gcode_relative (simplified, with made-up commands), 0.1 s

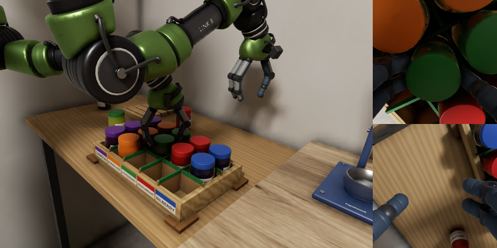R 579 -279 215, 0 1 -100, -94 34 0, 56, tips 0 -37 145, 12 37 147, -12 36 146. L 391 -158 93, 0 0 -100, 82 -57 0, 48, tips 0 32 145, 12 -32 146, -12 -33 146. Base. Camera -4 -600 380, 68 63 -38, 70 -72 5

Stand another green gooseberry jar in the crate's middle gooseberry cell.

T1 G91 G1 X0.0 Y0.0 Z0.0 A0.0 B0.0 C0.0 S55.9
T2 G91 G1 X0.0 Y-0.3 Z1.5 A0.0 B0.0 C0.0 S50.7
T2 M100 (thumb) 0.0 2.3 0.2
T2 M100 (index) 0.0 -1.6 -0.4
T2 M100 (middle) 0.0 -1.6 -0.4
